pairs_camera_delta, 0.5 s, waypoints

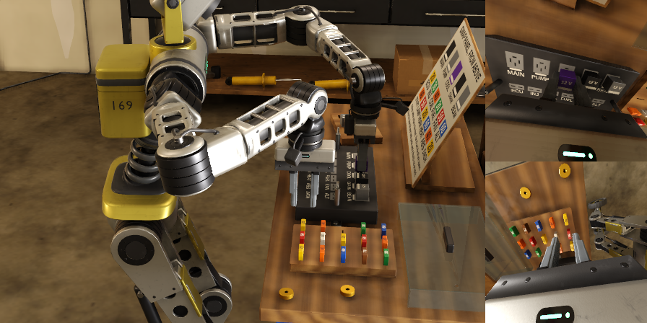R 119 74 1530, 1 89 45, -99 -4 10, 26. L 278 1 1835, 0 89 46, -11 45 -89, 27. Base. Camera 913, 0 -89 -46

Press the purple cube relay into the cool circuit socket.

R: position x=+0 y=+0 z=+0 | L: position x=+0 y=+4 z=+3 rotation rx=+0.0 ry=-0.1 rz=-0.1 grip=-27 | base forward=+0 left=+0 turn_left=+0.0
